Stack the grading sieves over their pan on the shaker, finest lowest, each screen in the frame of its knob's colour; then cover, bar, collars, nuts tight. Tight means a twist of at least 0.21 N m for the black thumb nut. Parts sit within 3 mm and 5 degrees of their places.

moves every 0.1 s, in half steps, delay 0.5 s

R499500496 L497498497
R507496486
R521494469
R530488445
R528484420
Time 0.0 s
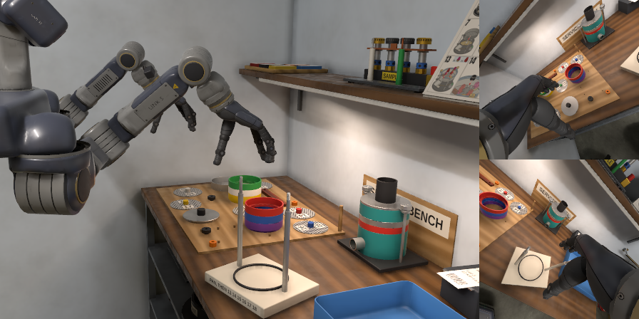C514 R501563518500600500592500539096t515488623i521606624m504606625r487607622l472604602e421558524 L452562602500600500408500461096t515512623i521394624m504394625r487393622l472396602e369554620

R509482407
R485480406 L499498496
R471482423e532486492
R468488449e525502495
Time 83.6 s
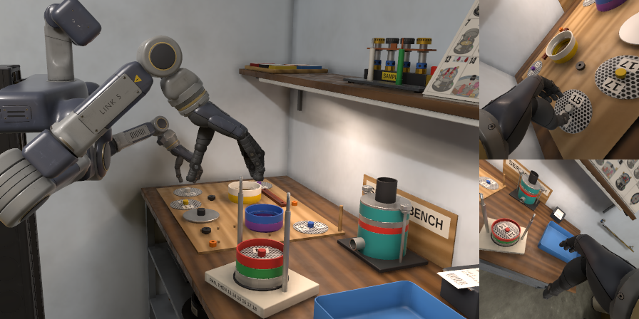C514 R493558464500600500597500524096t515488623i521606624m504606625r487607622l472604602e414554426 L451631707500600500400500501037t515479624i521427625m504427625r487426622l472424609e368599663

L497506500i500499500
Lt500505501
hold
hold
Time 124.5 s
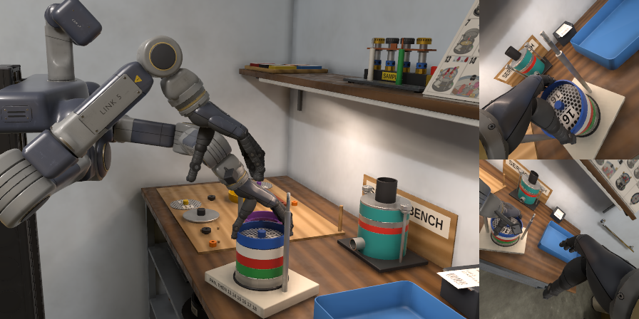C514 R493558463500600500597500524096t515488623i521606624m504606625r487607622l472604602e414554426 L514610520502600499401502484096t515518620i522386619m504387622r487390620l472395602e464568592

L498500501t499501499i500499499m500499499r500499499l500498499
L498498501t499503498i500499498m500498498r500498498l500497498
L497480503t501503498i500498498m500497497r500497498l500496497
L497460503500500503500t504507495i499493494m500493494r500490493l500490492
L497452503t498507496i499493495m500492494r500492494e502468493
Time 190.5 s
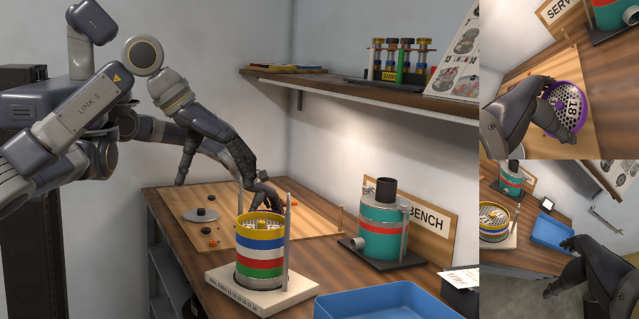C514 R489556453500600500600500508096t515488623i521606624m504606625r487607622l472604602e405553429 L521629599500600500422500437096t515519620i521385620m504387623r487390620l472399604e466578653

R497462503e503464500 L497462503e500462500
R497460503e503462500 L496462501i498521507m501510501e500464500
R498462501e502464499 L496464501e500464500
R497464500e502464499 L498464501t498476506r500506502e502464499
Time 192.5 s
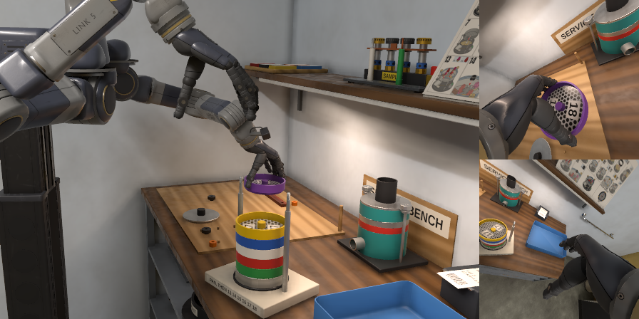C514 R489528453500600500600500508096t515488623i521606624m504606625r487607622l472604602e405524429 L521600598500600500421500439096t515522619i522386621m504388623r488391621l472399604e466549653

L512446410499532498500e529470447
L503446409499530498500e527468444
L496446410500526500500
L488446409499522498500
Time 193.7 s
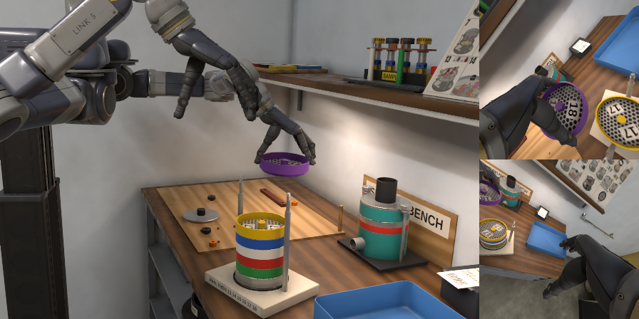C514 R489528453500600500600500508096t515488623i521606624m504606625r487607622l472604602e405524429 L527570539500600501400500499096t515522619i521386620m504388623r487392621l472399604e485530614

L491498495
L497498503
hold
hold
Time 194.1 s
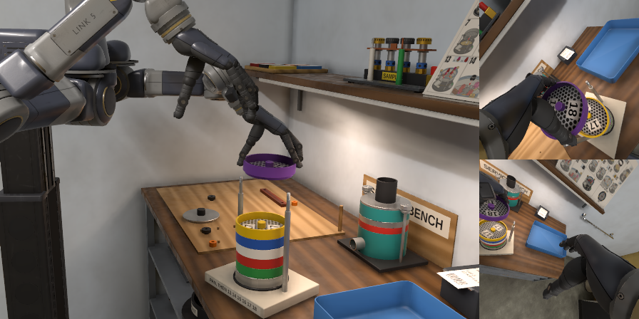C514 R489528453500600500600500508096t515488623i521606624m504606625r487607622l472604602e405524429 L516568522500600500400500503096t515521619i521385620m504388623r487391621l472399604e485529600

hold
L497522503t496476505i498519506e501506504
L495550504496500498500e500522510
L497576505495500497500e500542516
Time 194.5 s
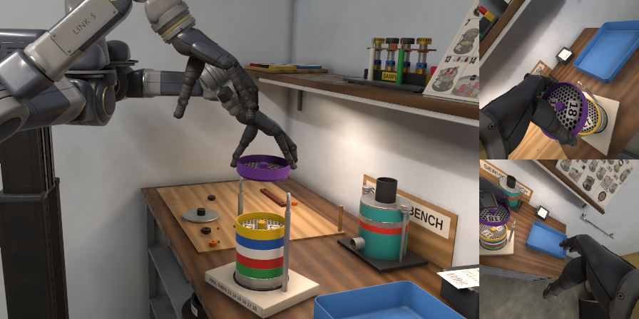C514 R489528453500600500600500508096t515488623i521606624m504606625r487607622l472604602e405524429 L514567520500600500400500503096t515521619i521385620m504388623r487392621l472399604e485529599

L497588505495500497500e497552513
L495576504496500498500e496544508
L497552503497498497500e497528505
L497526503e498512501
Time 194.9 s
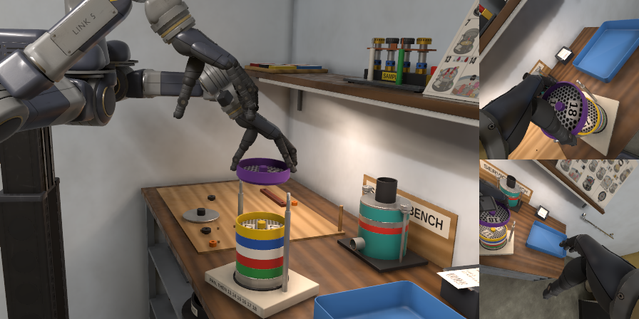C514 R489528453500600500600500508096t515488623i521606624m504606625r487607622l472604602e405524429 L514571520500600500400500503096t515521619i521385620m504388623r487392621l472399604e485530599

hold
L497498503t495477505
hold
hold
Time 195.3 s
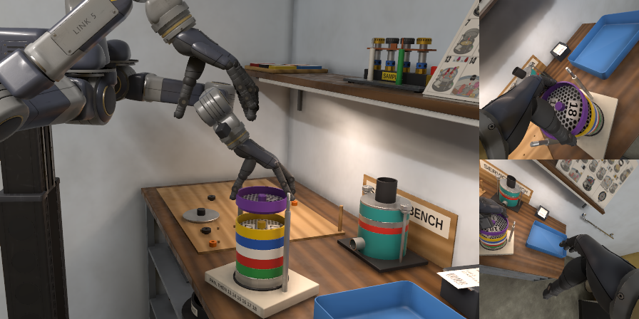C514 R489528453500600500600500508096t515488623i521606624m504606625r487607622l472604602e405524429 L514589521503600496400503502096t515521619i521385620m504388623r487392621l472399604e484540603

L498502504503500500500
L498508504507500499500
L498512501509500498500
L498512501509500498500
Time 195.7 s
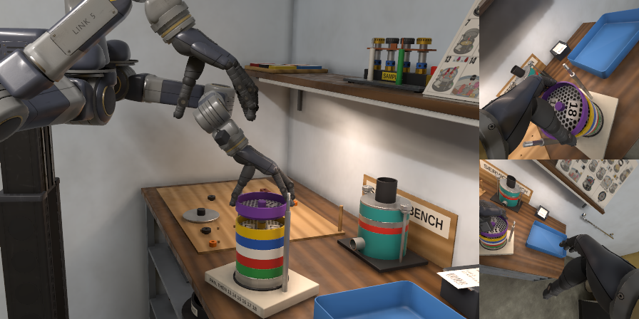C514 R489528453500600500600500508096t515488623i521606624m504606625r487607622l472604602e405524429 L514591521503600496400503502096t514521619i521386620m504388623r487391621l472399604e484541603

L497514503
L497514503
L499510498
L499506496t497477505
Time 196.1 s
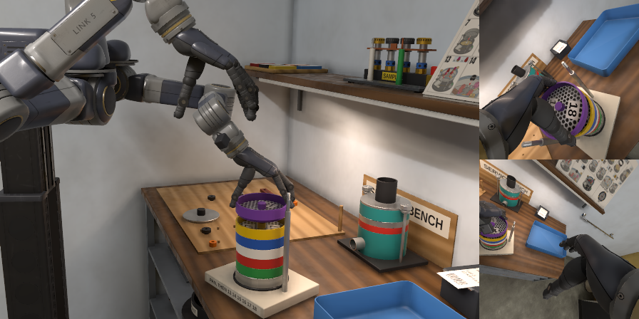C514 R489528453500600500600500508096t515488623i521606624m504606625r487607622l472604602e405524429 L514592521503600500400503502096t514521619i521386620m504388623r487391621l472399604e484541602

L497504500493500501500
L497504505484500500500
L498504507487500500500
L498506504
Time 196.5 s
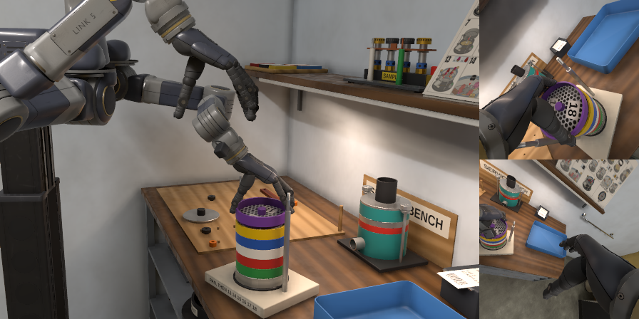C514 R489528453500600500600500508096t515488623i521606624m504606625r487607622l472604602e405524429 L514596521504600503400504502096t514521619i521386620m504388623r487391621l472399604e484542600

hold
L498508501t498477505
hold
hold
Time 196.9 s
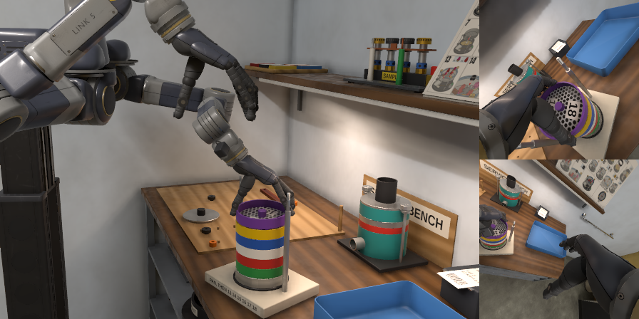C514 R489528453500600500600500508096t515488623i521606624m504606625r487607622l472604602e405524429 L514596520505600496400505502096t514521619i522385620m504388623r487391621l472399604e484544602

L498492504t498476506i497520507
L498478504
L497468503e504478502
L494468502500500503500
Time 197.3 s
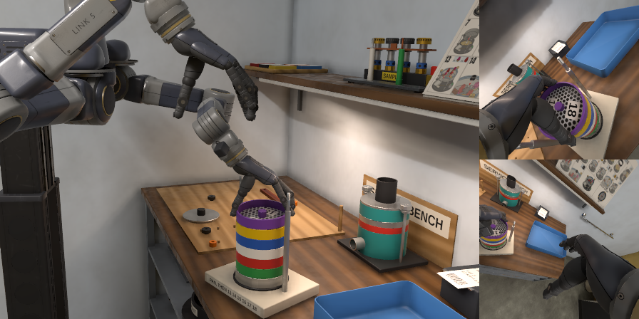C514 R489528453500600500600500508096t515488623i521606624m504606625r487607622l472604602e405524429 L514597520505600495400505502096t514521619i522385620m504388623r487391621l472399604e483545603

L494478502
hold
hold
Lt499476505i497519506
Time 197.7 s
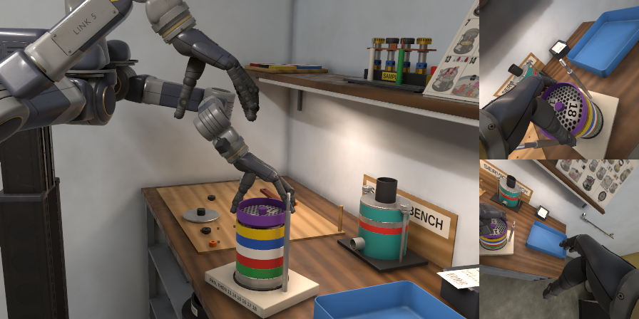C514 R489528453500600500600500508096t515488623i521606624m504606625r487607622l472604602e405524429 L514594521504600495400504502096t514522619i521386621m504388623r487391621l472399604e484544603

hold
hold
hold
L497510503506500498500t498475506i498520507
L497520503510500497500
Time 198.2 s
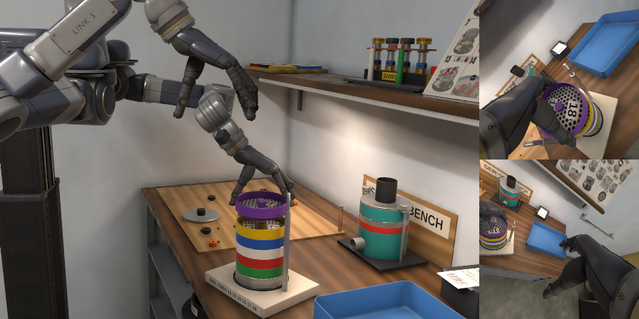C514 R489528453500600500600500508096t515488623i521606624m504606625r487607622l472604602e405524429 L514590521503600495400503502096t514522619i521386621m504388623r487392621l472399604e484541603

L498522501
L498516501
L499510498
L497506497
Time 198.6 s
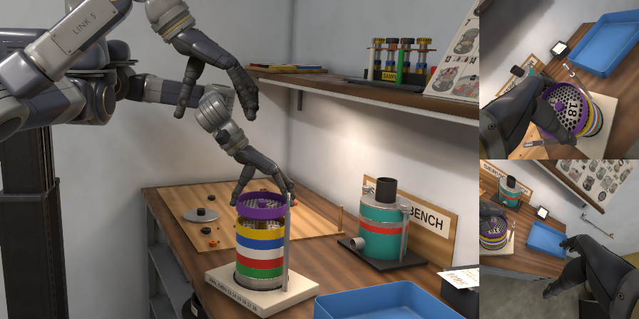C514 R489528453500600500600500508096t515488623i521606624m504606625r487607622l472604602e405524429 L514591521503600496400503502096t515521619i521386620m504388623r487391621l472399604e484541602

L496504501492500499500t497475505
L497504505484500500500
L499502506487500500500
L501500504
